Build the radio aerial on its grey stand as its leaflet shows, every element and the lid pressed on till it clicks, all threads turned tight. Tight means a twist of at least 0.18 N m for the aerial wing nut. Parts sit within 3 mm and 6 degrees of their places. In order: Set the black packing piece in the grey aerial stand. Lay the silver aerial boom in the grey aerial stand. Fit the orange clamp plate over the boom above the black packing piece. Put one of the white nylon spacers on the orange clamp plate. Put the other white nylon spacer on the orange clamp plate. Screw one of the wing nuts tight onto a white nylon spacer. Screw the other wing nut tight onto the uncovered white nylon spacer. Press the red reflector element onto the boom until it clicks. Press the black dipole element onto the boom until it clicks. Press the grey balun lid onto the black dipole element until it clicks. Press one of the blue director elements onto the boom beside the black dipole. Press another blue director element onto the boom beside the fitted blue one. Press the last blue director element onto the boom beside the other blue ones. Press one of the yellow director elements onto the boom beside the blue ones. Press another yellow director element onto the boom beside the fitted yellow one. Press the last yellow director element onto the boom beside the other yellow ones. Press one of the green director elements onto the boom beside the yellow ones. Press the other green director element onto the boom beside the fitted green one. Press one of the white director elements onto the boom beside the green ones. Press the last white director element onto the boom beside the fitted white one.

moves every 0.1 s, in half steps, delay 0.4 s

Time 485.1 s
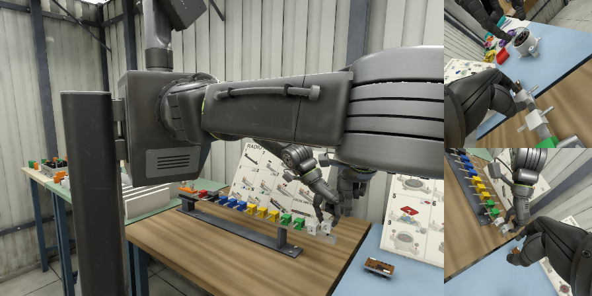C510 R571561392500600500525500597020t512517605i512562605m506536562r492534555l482533549e536504303 L573582417503600502422501563009t512476603i513446605m506462553r491464547l481465542e513517492

Li502518494
Lt505482495
Lt503482494i503517494
Lt502482494
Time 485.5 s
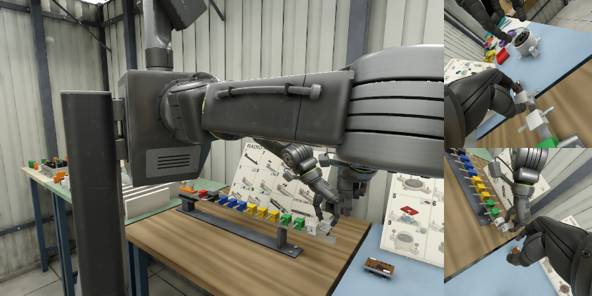C510 R571561392500600500525500597020t512517605i512562605m506536562r492534555l482533549e536504303 L573582417503600502422501563010t511477604i512446606m506462553r491464547l481465542e513517492

hold
hold
L502506500498502502500
L506514501496502501500
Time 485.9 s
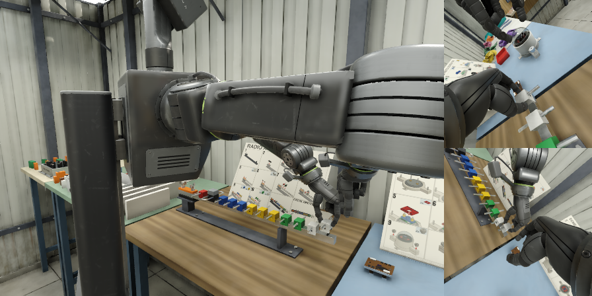C510 R571561392500600500525500597020t512517605i512562605m506536562r492534555l482533549e536504303 L573582417503600502422501563010t513476604i514446606m506462553r491464547l481465542e513517492

L506520501496502501500
L502520500
L500516500
L498514502500500500500
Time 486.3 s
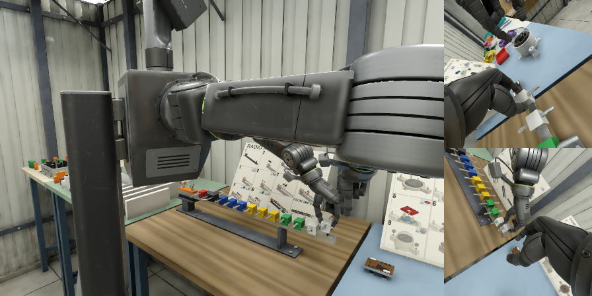C510 R571561392500600500525500597020t512517605i512562605m506536562r492534555l482533549e536504303 L574583417502600501423501564010t513476604i513446606m506462553r491464547l481465542e514517491

hold
hold
hold
hold
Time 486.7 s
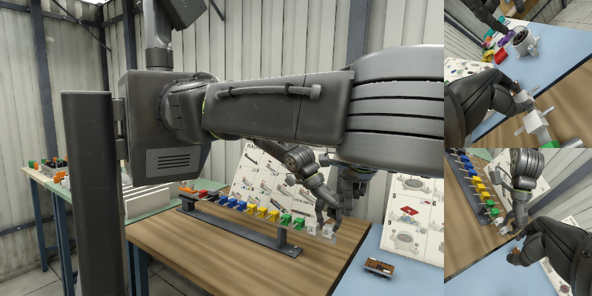C510 R571561392500600500525500597020t512517605i512562605m506536562r492534555l482533549e536504303 L574586417501600499423501564010t513476604i513445606m506462553r491464547l481465542e513520490

L492500501t503470486i504528487r500500501l501500501
L488502500t506458474i508540474m500500501
L486508498t507457472i509542472
L488514497t507457472i509543470m499500500
L490518497t508460474m500500499r500500499
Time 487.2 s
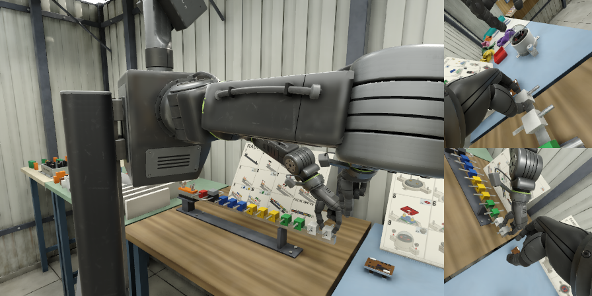C510 R571561392500600500525500597020t512517605i512562605m506536562r492534555l482533549e536504303 L574587417501600499423501564009t513476604i514445606m506462553r491464547l481465542e513520490

L494524497t508462476i511547469
L497526496t508464477
L497530496
hold
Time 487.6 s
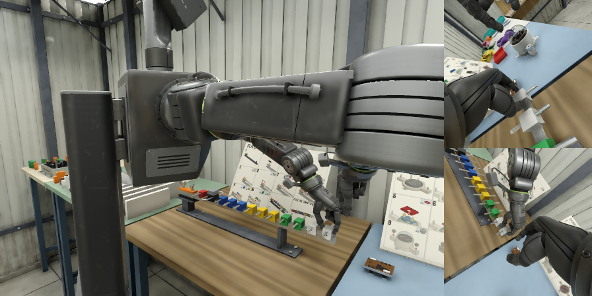C510 R571561392500600500525500597020t512517605i512562605m506536562r492534555l482533549e536504303 L573587417502600499423502564006t511470602i512441605m505462553r491464547l482465543e513521491

L497526496
L497516496
L497508496e505496495
L499500496
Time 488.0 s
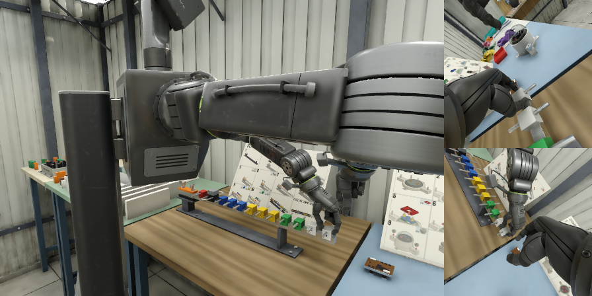C510 R571561392500600500525500597020t512517605i512562605m506536562r492534555l482533549e536504303 L573588417503600499423503564006t510470602i512441605m506462553r491464547l482465543e513522490

L498494498
L498492498
L498490500
hold
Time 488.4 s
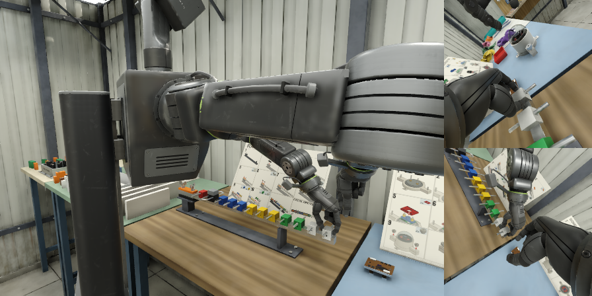C510 R571561392500600500525500597020t512517605i512562605m506536562r492534555l482533549e536504303 L573588417502600499423502564006t511470602i512441605m506462553r491464547l482465543e513521491

hold
L498492498
hold
hold
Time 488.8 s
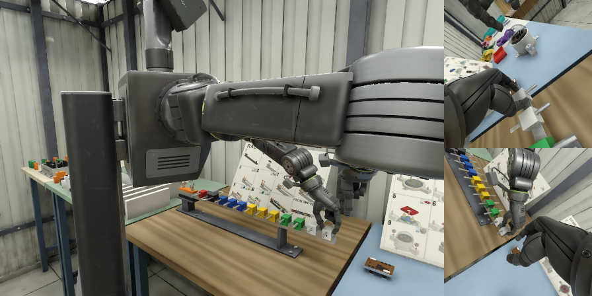C510 R572561392500600500525500597020t512517605i512562605m506536562r492534555l482533549e536504303 L573587417501600500423501564006t512471602i512441605m506462553r491464547l482465543e513520491

L502494498t505470484i508539481
L504494499t501489497i502515497
Lt500500499i500499500
L502492500t500499499i500497500
L500476502t500499499i500496500
L495458507t500499499i500496500
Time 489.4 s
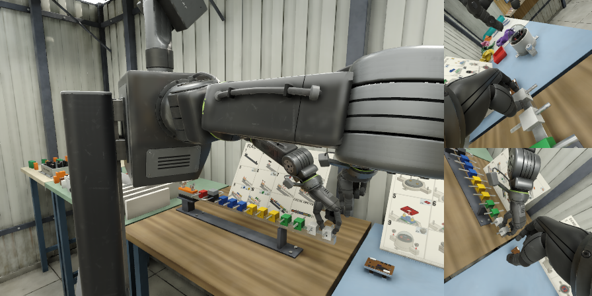C510 R571561392500600500525500597020t512517605i512562605m506536562r492534555l482533549e536504303 L573587417501600499423501564008t512473603i512443605m506462553r491464547l482465543e513520491

L480448528500498500500t500504500i500493500m500500501r500501501l500500501
L461448554500494500500t500511501i500493500m500501505r500502503l500501503e474464559
L441454583500490502500i500496500m500502506r500501505e453464587
L426460606500488502500t501508501i500499500m500501506l501502504e435468601
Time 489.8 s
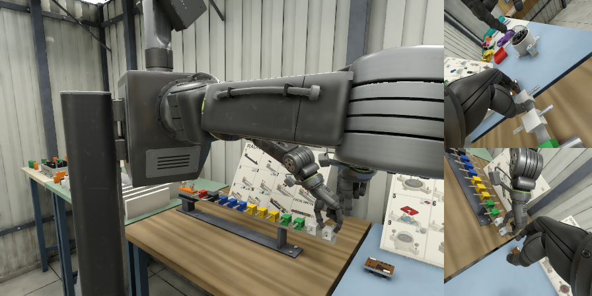C510 R571561392500600500525500597020t512517605i512562605m506536562r492534555l482533549e536504303 L574584417501600499423501564012t512475603i512439605m506462553r491464547l482465543e513518491

L417466619500488502500i500501500m500500505r500500502e418472607
L414468622500486502500r500500502l501501503e406472603
L412468624500486502500e393468599
L412468622500486502500m500500501r500500502
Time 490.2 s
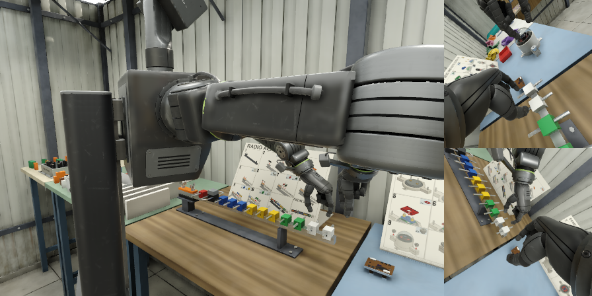C510 R571561392500600500525500597020t512517605i512562605m506536562r492534555l482533549e536504303 L566576429501600499420501560024t512485604i512433605m506464558r491466551l482466546e506512505

L412466622502486502500r500500502l500500501
L412468624502486502500
L414468624502486502500
Re504498502 L414468624500486502500r500500501e349476546
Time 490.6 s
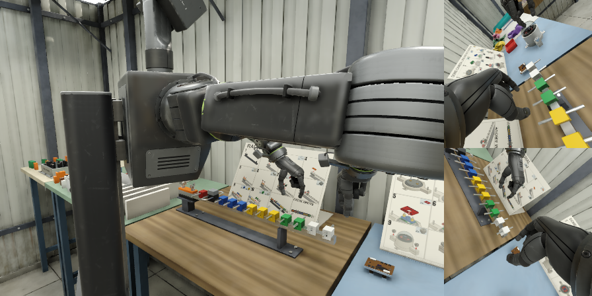C510 R571561392500600500525500597020t512517605i512562605m506536562r492534555l482533549e536504303 L552570450501600499415502553025t512487604i512434605m506464562r491466553l482467549e488508523

L414468624500486502500e345476531
L414466622500486502500e343486517
L417468619500488502500
L420470611500488504500
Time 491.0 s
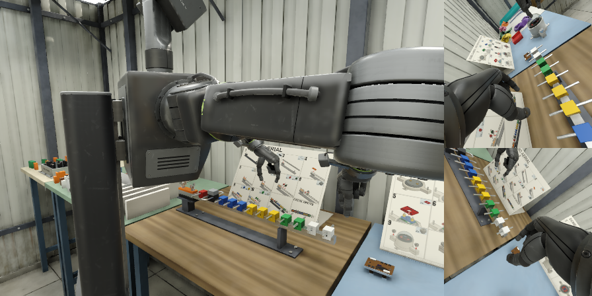C510 R571561392500600500525500597020t512517605i512562605m506536562r492534555l482533549e536504303 L538565472501600500411501546025t512487604i512434605m506464562r491466555l482467550e464504534

L429474598500490502500
L441480581502490502500
L458484561
L470488543502494502500
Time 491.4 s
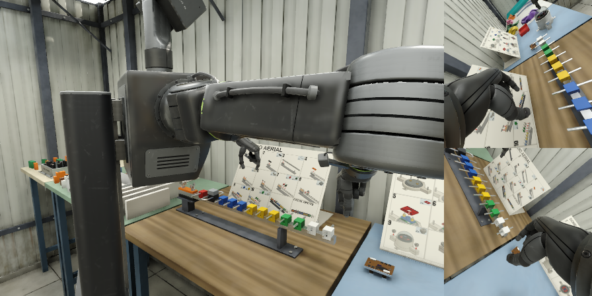C510 R571561392500600500525500597020t512517605i512562605m506536562r492534555l482533549e536504303 L524559492501600499408501539025t512487604i512434605m506464562r492466555l482467550e436503536

L483494524
hold
hold
hold
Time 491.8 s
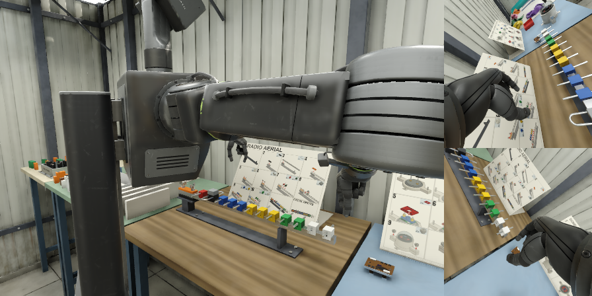C510 R571561392500600500525500597020t512517605i512562605m506536562r492534555l482533549e536504303 L515556505500600500406500535025t512487604i512434605m506464562r492466555l482467550e423505533

L498498498
hold
hold
hold
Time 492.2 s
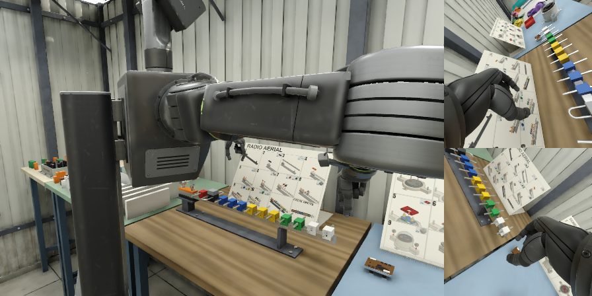C510 R571561392500600500525500597020t512517605i512562605m506536562r492534555l482533549e536504303 L515556506500600500406500534025t512487604i512434605m506464562r492466555l482467550e421505533

hold
hold
L498500498
hold
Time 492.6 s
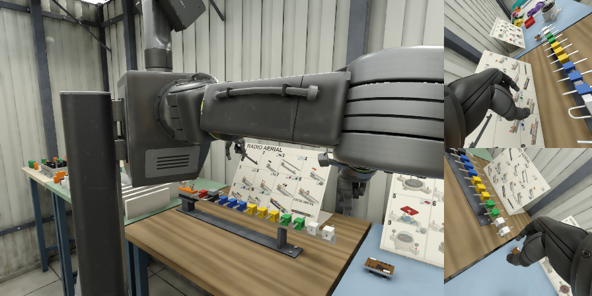C510 R571561392500600500525500597020t512517605i512562605m506536562r492534555l482533549e536504303 L515556506500600500406500534025t512487604i512434605m506464562r492466555l482467550e421505533

hold
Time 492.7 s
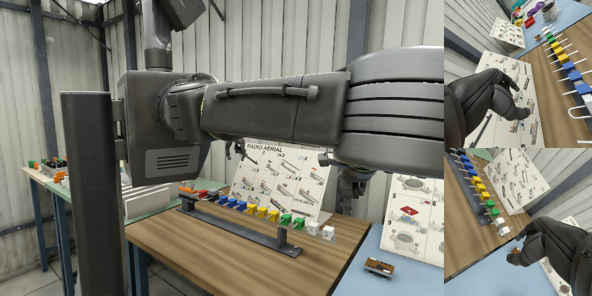C510 R571561392500600500525500597020t512517605i512562605m506536562r492534555l482533549e536504303 L515556506500600500406500534025t512487604i512434605m506464562r492466555l482467550e421505533

hold
hold
hold
hold
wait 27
done
